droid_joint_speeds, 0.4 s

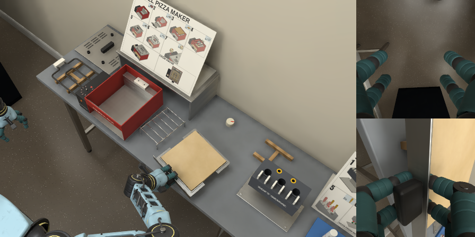R joints 87 64 -122 115 19 -63 108, 527 -343 940, 66 -31 -69, 62 -29 73, 1, tips 18 -11 125, 19 6 126, -19 7 126, -19 -11 125. L joints 44 72 -46 120 78 -96 24, 403 303 1021, 0 0 -100, -95 32 0, 71, tips 18 44 131, 19 -43 131, -19 -43 131, -19 43 131. Torso joints 791. Base. Camera 25 -604 2237, 49 23 -84, 43 -90 1

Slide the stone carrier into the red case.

[0.02, -0.04, 0.05, 0.21, 0.08, -0.22, 0.01, 1.00, 0.000, -0.003, 0.003, 0.000, -0.001, -0.003, 0.000, 0.000, -0.003, 0.000, -0.003, 0.004, 0.00, 0.00, 0.00, 0.00, 0.00, 0.00, 0.00, 0.36, 0.000, 0.000, 0.000, 0.000, 0.000, 0.000, 0.000, 0.000, 0.000, 0.000, 0.000, 0.000, 0.000, 0.000, 0.000, 0.000]
